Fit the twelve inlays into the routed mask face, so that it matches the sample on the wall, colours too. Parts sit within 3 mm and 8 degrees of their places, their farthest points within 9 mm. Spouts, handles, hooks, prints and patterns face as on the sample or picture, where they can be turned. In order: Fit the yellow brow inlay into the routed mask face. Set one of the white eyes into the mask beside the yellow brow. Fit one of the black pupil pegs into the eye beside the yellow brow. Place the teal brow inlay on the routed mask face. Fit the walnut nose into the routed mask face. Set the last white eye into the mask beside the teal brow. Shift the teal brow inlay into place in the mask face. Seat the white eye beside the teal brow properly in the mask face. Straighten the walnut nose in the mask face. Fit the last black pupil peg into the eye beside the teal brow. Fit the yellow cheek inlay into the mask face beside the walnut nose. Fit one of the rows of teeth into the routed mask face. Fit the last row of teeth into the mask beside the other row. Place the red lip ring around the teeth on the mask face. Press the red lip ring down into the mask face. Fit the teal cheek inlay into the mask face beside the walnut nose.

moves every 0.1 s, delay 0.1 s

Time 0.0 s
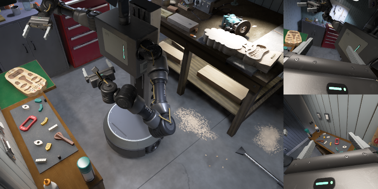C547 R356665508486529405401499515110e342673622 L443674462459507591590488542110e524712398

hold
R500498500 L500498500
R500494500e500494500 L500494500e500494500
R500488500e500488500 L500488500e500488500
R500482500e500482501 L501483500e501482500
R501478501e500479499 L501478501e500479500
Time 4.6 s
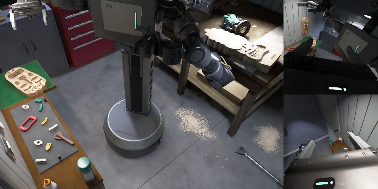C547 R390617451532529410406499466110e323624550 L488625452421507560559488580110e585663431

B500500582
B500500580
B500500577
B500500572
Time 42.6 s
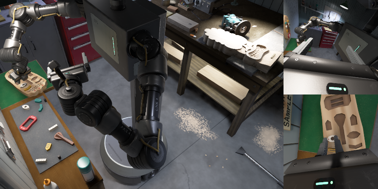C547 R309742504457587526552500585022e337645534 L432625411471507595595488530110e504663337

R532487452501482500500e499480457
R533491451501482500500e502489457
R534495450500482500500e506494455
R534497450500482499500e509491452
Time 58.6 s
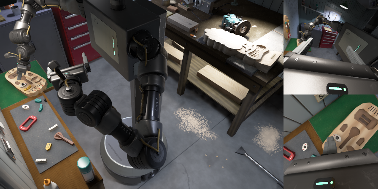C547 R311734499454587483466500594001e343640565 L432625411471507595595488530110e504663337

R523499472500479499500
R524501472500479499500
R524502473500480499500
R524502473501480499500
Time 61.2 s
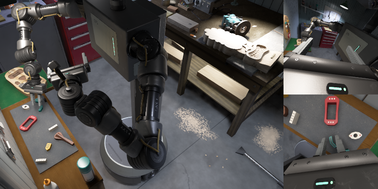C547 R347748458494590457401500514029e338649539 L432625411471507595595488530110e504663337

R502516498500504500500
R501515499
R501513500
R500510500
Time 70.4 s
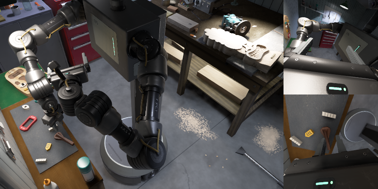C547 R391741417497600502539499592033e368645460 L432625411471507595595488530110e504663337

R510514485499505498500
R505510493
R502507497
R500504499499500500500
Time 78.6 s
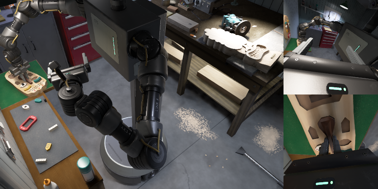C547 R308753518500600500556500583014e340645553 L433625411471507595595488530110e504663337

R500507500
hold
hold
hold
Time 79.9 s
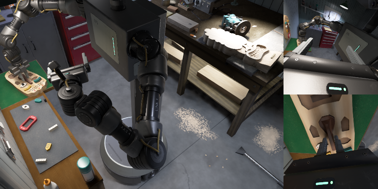C547 R308751518500600500556500583024e340643554 L432625411471507595595488530110e504663337

R507469476502499504500e496479492
R512476463504498506520e493484477
R514485454505497507500
R514493454505497506500
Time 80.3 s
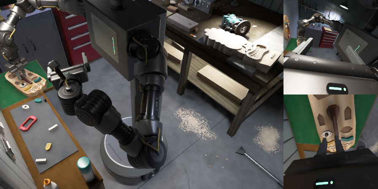C547 R311739507494600503554501584032e339636552 L432625411471507595595488530110e504663337

R513498456504498506500
R513499457504498507500
R514501457504498507500
R514503456504498507500
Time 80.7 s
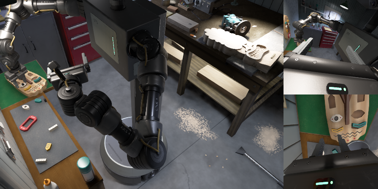C547 R316738491485599509552500586044e336636535 L432626411471507595595488530110e504663337

R513505455504497507500
R513507456504497507500e507506444
R511511463504498506500
R509515471503499505500
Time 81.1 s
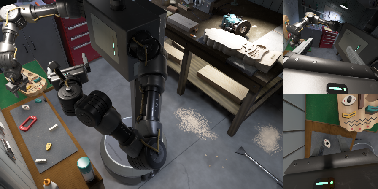C547 R322740471475596514548500588044e337639514 L432626411471507595595488530110e504663337

R506516481502499503500
R504515489501499502500
R501511495
R501508498
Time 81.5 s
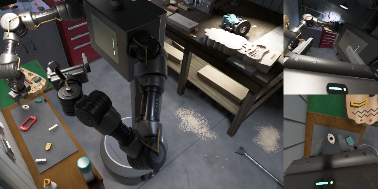C547 R324746464470594516547499588044e341644501 L432625411471507595595488530110e504663337

R500504499
hold
hold
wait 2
R500505500
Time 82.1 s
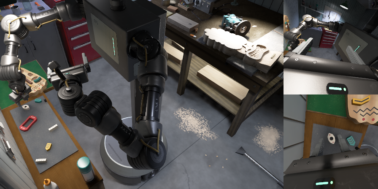C547 R324748464470594516547500588044e341646500 L432625411471507595595488530110e504663337

R500510499
R500515499
R499516498
R499516499
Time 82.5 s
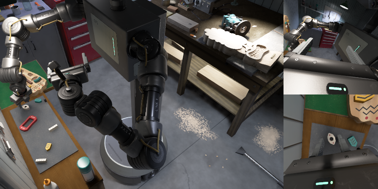C547 R324752463470594516547500588044e342648499 L432625411471507595595488530110e504663337

R500514500
R500509500
R500506500
R501503500
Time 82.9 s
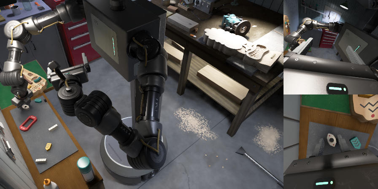C547 R324757463470594516547500588044e343652498 L432625411471507595595488530110e504663337

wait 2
R500500500500500500460
R500500500500500500460
R500500500500500500460
hold
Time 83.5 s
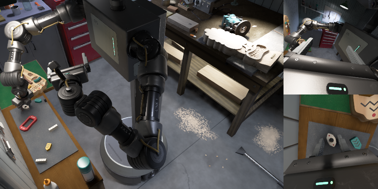C547 R324757463470594516547500588044e344653498 L432625411471507595595488530110e504663337

R500500500500500501469
hold
R500500500500500500500
hold
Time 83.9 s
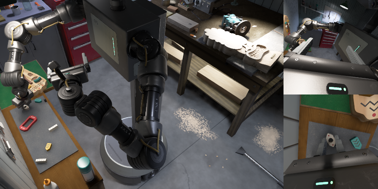C547 R324757463469594516547500588027e344653498 L432625411471507595595488530110e504663337

hold
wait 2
R500492500
R500484501
R499472502500499500500
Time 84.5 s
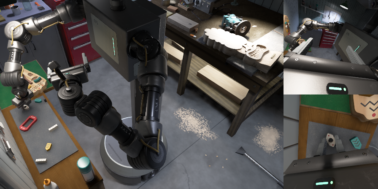C547 R324757463470594516547500588027e343652498 L432626411471507595595488530110e504663337

R499465506500496500500
R498462515500491500500e488469525
R498466525500485500500e487468536
R497475531500482500500
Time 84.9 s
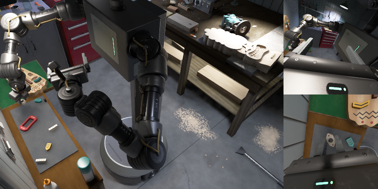C547 R324744465469594514542500591027e340643504 L432625411471507595595488530110e504663337

R496485533500481499500
R496492533501480499500
R496494533500480500500
R497496532500480500500
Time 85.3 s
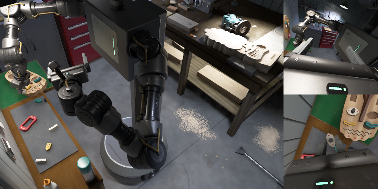C547 R322736478466594506517500599027e336635522 L432625411471507595595488530110e504663337

R497497532500480500500
R497498532500480500500
R497499532500481500500e508504557
R497500530500482500500e511506554
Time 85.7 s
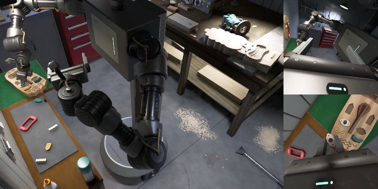C547 R321735491466594496489500599027e337633543 L432625411471507595595488530110e504663337

R498501529500482500500
R498501527499483500500
R498502527500483500500
R498504527500483500500
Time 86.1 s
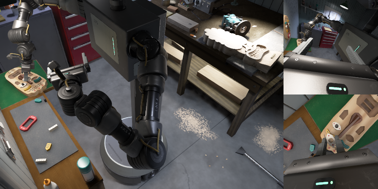C547 R320735503468594488465500594027e342635563 L432625411471507595595488530110e504663337

R498506528500483500500
R498510528500483500500
R499514527500483500500
R499519523500486500500
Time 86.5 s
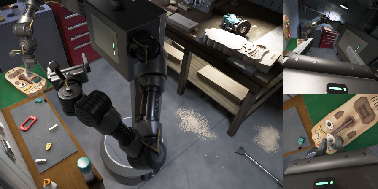C547 R319737513471594482446500584027e349636577 L432625411471507595595488530110e504663337

R499522517500490500500
R499522510500494500500
R500519506500496500500
R500513503
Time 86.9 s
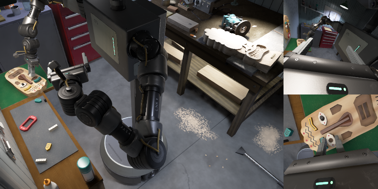C547 R319746521475594477432500573027e352639582 L432625411471507595595488530110e504663337

R500508501
hold
R500501499
hold
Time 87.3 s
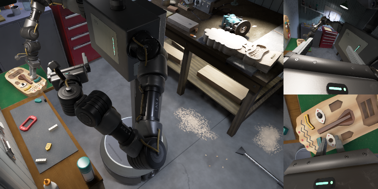C547 R319750522476594476431500572027e351641581 L432625411471507595595488530110e504663337

hold
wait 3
R501501500
R501502501
R501504501
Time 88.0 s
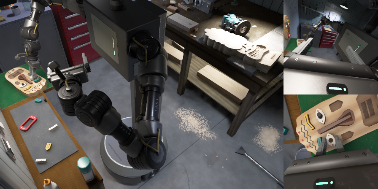C547 R319750522475594476431500572027e351641581 L432625411471507595595488530110e504663337

R500505500
R500504500
R501503501
hold
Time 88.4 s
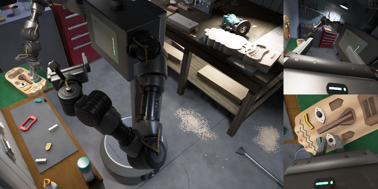C547 R319752522476594476430500572027e351641580 L432625411471507595595488530110e504663337

R500502501
R500503500
R500506501
R500508501
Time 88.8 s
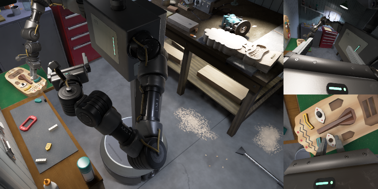C547 R319752522475594476431500572027e351641580 L433625411471507595595488530110e504663337

R501510501
R501511501
hold
hold
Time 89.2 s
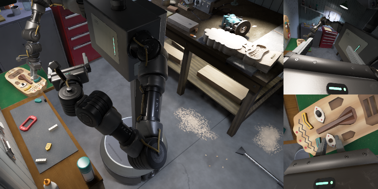C547 R319753522475594476431500572028e351642580 L433625411471507595595488530110e504663337

hold
R500501501
R500496501
R500492501
R501488500
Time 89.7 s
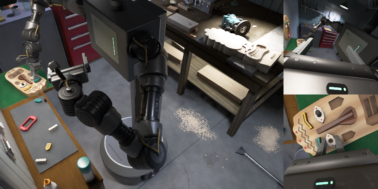C547 R319753522475594476430500572027e351642580 L432626411470507595595488530110e504664337

R501490500
hold
R500500500
hold
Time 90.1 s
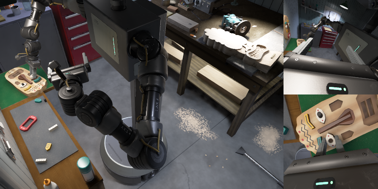C547 R319750522475594476431500572027e352641581 L433625411471507595595488530110e504663337

hold
hold
hold
hold
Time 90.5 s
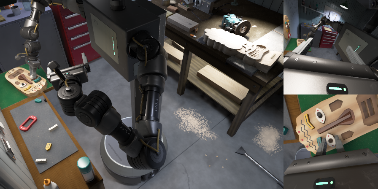C547 R319750522476594476431500572027e352641581 L432625411471507595595488530110e504663337

hold
R500501500
R500502500
R501503500
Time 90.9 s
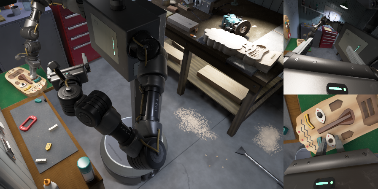C547 R319750522476594476431500572027e352641581 L432625411471507595595488530110e504663337

R501504500
R500504500
R500504500
R500504499
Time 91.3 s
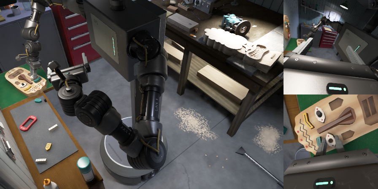C547 R319752522476594476431500572027e351642581 L432625411471507595595488530110e504663337

R499504499
R499504500
R501503502
hold
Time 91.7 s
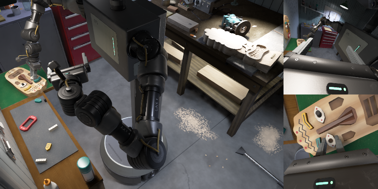C547 R319753522475594476431500572027e351642580 L432625411471507595595488530110e504663337

R501502501
R500503500
R501505501
R501508501
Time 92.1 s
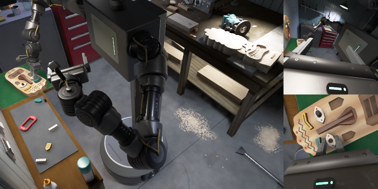C547 R319753522475594476431500572027e351642580 L432625411471507595595488530110e504663337

R501510501
R501511501
R499501500500500500500
R500501501
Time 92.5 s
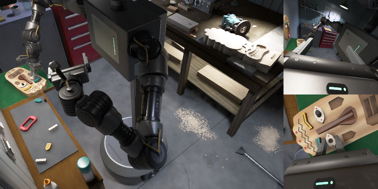C547 R319753522475594476431500572027e351643580 L433625411471507595595488530110e504663337

hold
hold
hold
hold
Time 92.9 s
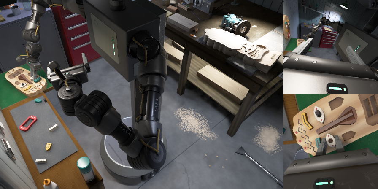C547 R319753522475594476431500572027e351643580 L432625411471507595595488530110e504663337

R501501501501499499500
R501499501
R501497501
R501495501e504501506
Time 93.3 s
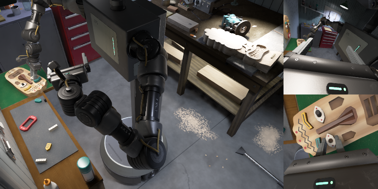C547 R319754522475594476430500572027e351643580 L432625411471507595595488530110e504663337

R501493500
hold
hold
hold
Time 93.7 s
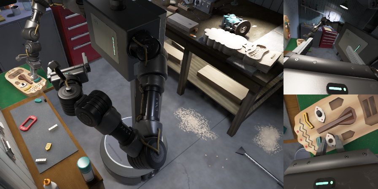C547 R319752522475594476430500571027e352643581 L432625411471507595595488530110e504663337

R499500500
hold
hold
hold
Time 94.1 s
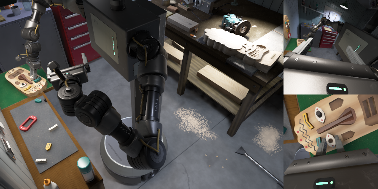C547 R319752522476594476430500571027e352643581 L432626411471507595595488530110e504663337

hold
hold
hold
R500502500
R500504500
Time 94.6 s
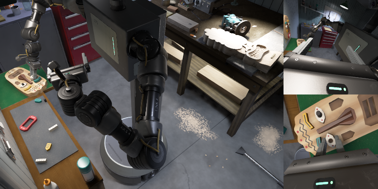C547 R319752522476594476430500571027e352643581 L432625411471507595595488530110e504663337

R500505499
R500505500
R501503501
hold
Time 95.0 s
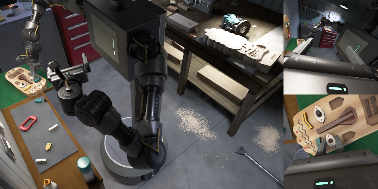C547 R319753522476594476430500571027e352644581 L432625411471507595595488530110e504663337

R500502501
R500503500
R500505500
R501507501
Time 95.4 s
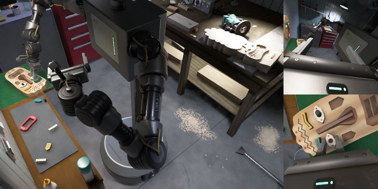C547 R319754522475594476430500571027e352644581 L433625411471507595595488530110e504663337

R501510501
R501511501
R499501500500500500500
R500501501500500499500
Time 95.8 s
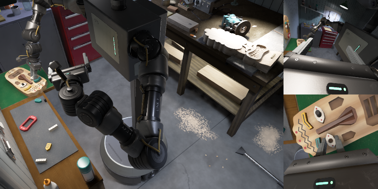C547 R319753522475594476430500572027e352644581 L433625411471507595595488530110e504663337

hold
R500501500
hold
hold
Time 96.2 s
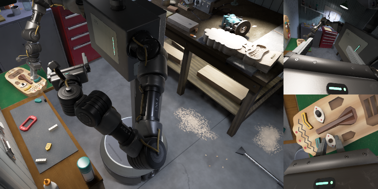C547 R319753522475594475430500571027e352644581 L432625411471507595595488530110e504663337

R500501500
R501502501
R501503501
hold
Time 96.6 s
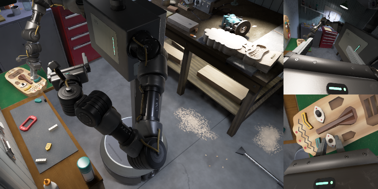C547 R319753522475594476430500572027e352644581 L432625411471507595595488530110e504663337

R500503500
R500503501501500499500
R501503502
hold
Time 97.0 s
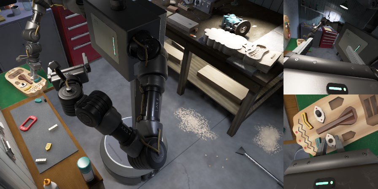C547 R319754522475594476430500572027e352644581 L433625411471507595595488530110e504663337

R501503500
hold
R500503501
hold
R500503500
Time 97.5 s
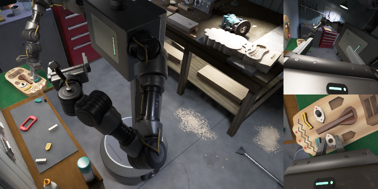C547 R319754522475594476430500572027e352644581 L433625411471507595595488530110e504663337

R499503500
R498503502
hold
R499503502
R499503503
